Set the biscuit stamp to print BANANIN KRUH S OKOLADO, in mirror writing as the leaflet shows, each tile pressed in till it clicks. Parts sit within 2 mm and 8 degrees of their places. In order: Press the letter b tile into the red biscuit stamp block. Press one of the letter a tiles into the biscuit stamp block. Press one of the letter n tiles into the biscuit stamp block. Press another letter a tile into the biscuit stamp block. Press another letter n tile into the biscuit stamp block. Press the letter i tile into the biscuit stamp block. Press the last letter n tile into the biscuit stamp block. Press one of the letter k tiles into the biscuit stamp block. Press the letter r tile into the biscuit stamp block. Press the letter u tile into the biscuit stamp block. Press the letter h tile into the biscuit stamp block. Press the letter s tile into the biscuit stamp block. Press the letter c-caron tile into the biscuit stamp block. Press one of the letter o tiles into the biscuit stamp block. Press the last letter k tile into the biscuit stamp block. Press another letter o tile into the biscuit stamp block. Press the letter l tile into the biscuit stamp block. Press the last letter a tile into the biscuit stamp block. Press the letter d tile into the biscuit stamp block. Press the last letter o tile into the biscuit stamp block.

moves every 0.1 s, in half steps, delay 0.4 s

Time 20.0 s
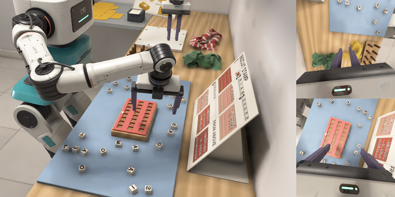C533 R515638445497594534599506491128e445587407 L535617565500600500400500496028e490556625

R536488505476518497500e533462535
R530488502479514497500e526468531
R524488500484512497500
R514490499490508496500
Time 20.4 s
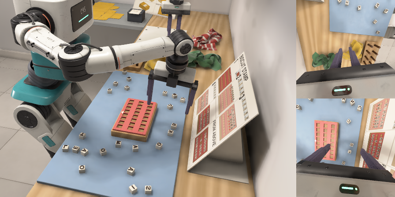C533 R527637450497599513596507471128e458578418 L535617565500600500400500496028e490556625

R507496498
hold
hold
hold
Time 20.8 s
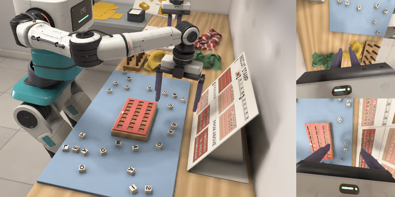C533 R532635450500600500593500462128e462573423 L535617565500600500400500496028e490556625

R499542501500500500460
R497580500500500500460
R499574499500500500460
R500548500500500500500
R499534501
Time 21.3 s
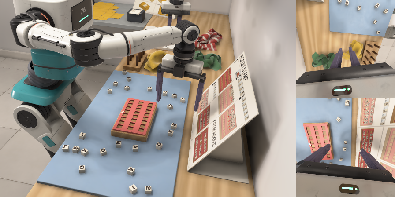C533 R532635450500600500593500462128e462575423 L535617565500600500400500496028e490556625

R500526500500500500460
R501516499500500500460
R500504500500500500460
R499500501500500500479
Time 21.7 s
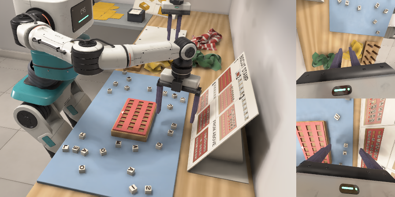C533 R532650450500600500593500462097e462581423 L535617565500600500400500496028e490556625

hold
hold
R501512499
R503524500500502500500
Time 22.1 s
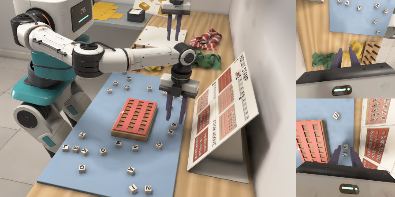C533 R532653450500600500593500462027e462582423 L535617565500600500400500496028e490556625

R501528501
R500524503
R500516500
R500508500
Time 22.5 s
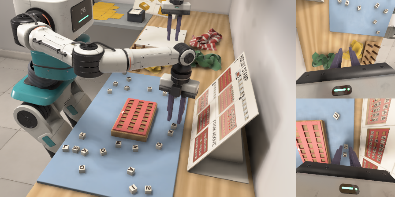C533 R532655450500600500592500462027e462583423 L535617565500600500400500496028e490556625

R500504500
hold
hold
R500500500500500500473
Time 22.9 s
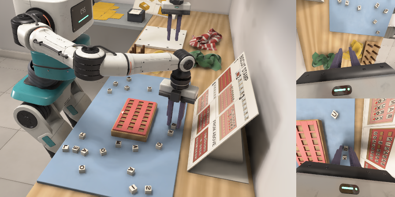C533 R532659450500600500592500461027e463585423 L535617565500600500400500496028e490556625

hold
hold
hold
hold
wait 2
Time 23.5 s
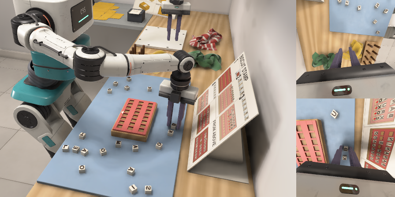C533 R532659450500600500592500461027e463585423 L535617565500600500400500496028e490556625

hold
R500480500
R500460500500502500500
R496448502500508500500
R492446506500516500500
R484452512500532500500
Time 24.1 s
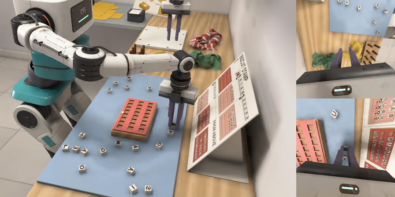C533 R532659450500600500592500461017e463584423 L535617565500600500400500496028e490556625

R476464518500548500500e491478489
R469480523500562500500e488482487
R463494526501572501500
R462500528501576501500
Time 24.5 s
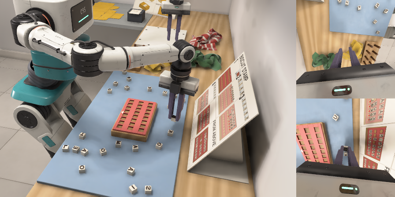C533 R531648451500600500588500452017e461579422 L535617565500600500400500496028e490556625

R462500528500578500500
R462500528500578500500
R460500526501578501500
R462500528501578501500
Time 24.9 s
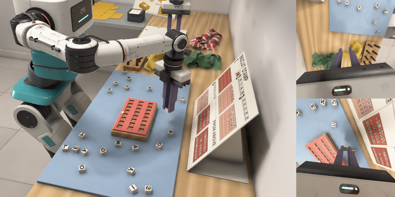C533 R524644456500600500554500416017e458577418 L535617565500600500400500496028e490556625

R462500528499578501500
R462500528499578501500
R462500528501578501500e493494493
R462500528501578501500e493494493
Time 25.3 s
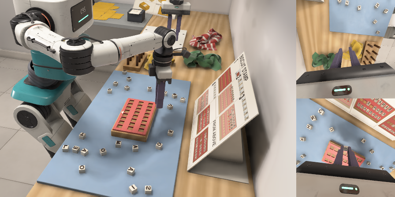C533 R515644463501600500497500400017e456577416 L535617565500600500400500496028e490556625

R462502528500578500500e496496496
R462500528500578500500e496494496
R462500528500576500500
R462500528501576501500
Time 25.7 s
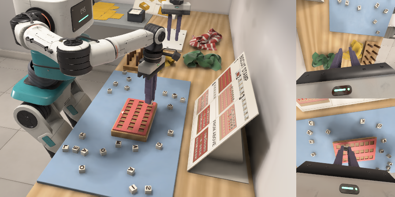C533 R506644469500600500441500419017e454576414 L535617565500600500400500496028e490556625

R463500526501576501500
R467500522500568500500
R473500521500556500500
R481500515500538503500
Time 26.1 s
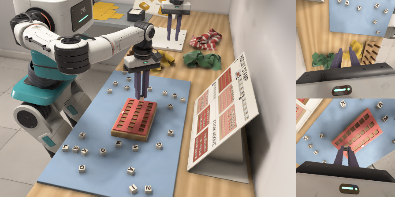C533 R498644475501600500406500466017e454575414 L535617565500600500400500496028e490556625

R488502508500522503500
R495512503500510500500
R499520501
R500518500
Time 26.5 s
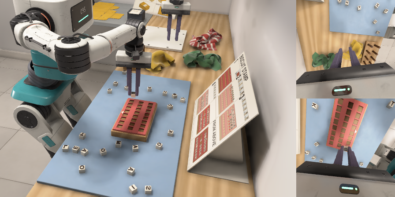C533 R491644480501600500401501513017e454575415 L535617565500600500400500496028e490556625

R501514499500500500500
hold
R500502500
hold
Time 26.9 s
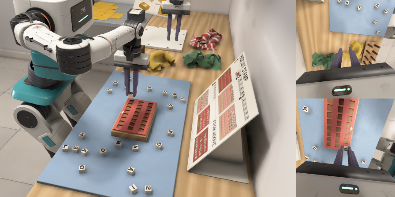C533 R490647481500600500402500520017e455576415 L535617565500600500400500496028e490556625

hold
R500508503500502500500
R502516504
R503516503
R501512501
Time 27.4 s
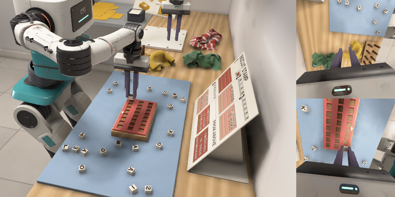C533 R490648481500600500402500520017e455577415 L535617565500600500400500496028e490556625

R500510500
R500508500
Re500496500
hold
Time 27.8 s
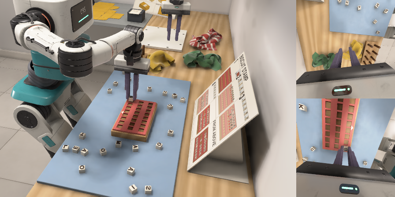C533 R490651481500600500402500521017e455578415 L535617565500600500400500496028e490556625

hold
R500510500
R499518501
R500524500
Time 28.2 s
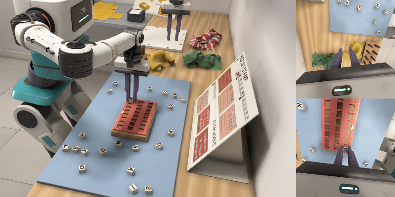C533 R490652481500600500402500521017e455578415 L535617565500600500400500496028e490556625

R500528500
R499528501
R497526500
R497514500
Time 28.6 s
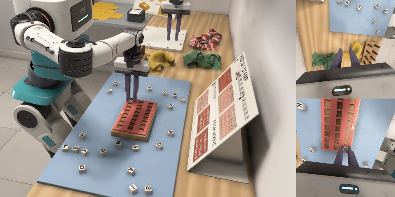C533 R490653481501600499402501521017e456579415 L535617565500600500400500496028e490556625

R497502500501500501510
R499500501
hold
hold
